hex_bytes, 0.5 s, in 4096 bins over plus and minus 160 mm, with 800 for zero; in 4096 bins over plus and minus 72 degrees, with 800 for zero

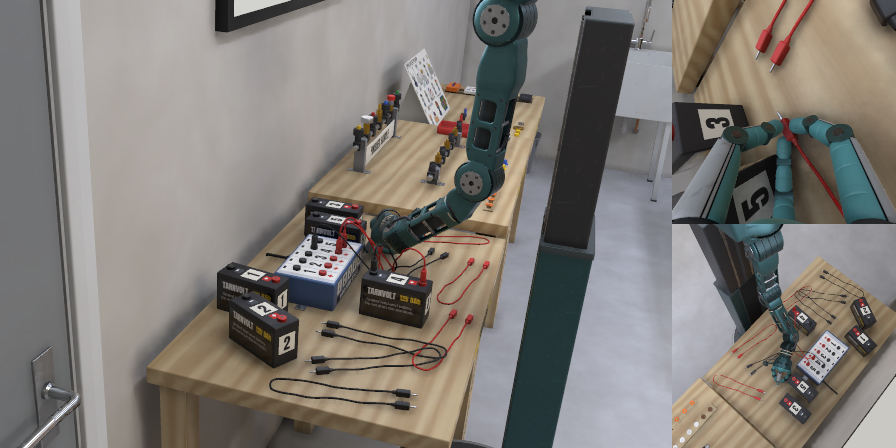R 176 870 1905, -8 74 67, 8 67 -74, 12, tips 0 -10 153, 14 8 151, -14 8 151. Base. Camera 888, 3 39 92, 100 -6 0

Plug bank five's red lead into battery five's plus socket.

7FB78A77E800800800FFF8008477CE7677AF7BA89A7AE7B9800800800
